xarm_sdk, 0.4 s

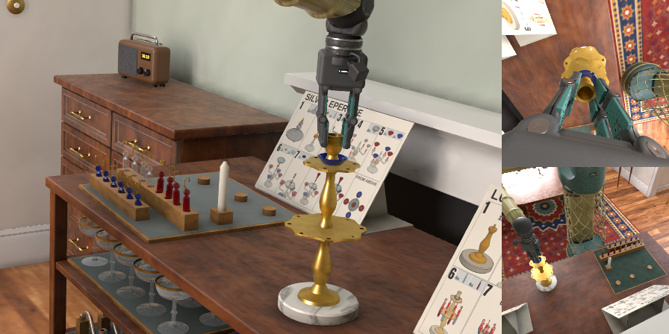R 743 -558 335, 0 0 -100, -87 48 0, 26. Base. Camera -111 -1728 657, 49 83 -26, 87 -49 7
arm.set_servo_cartesian([742.5, -558.3, 334.9, 179.8, 0.1, -119.0])
arm.set_gripper_position(200)
base.move(0.0, 0.0, 0.0)

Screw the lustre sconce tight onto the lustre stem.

arm.set_servo_cartesian([742.6, -557.7, 335.4, 179.8, 0.2, -118.8])
arm.set_gripper_position(323)
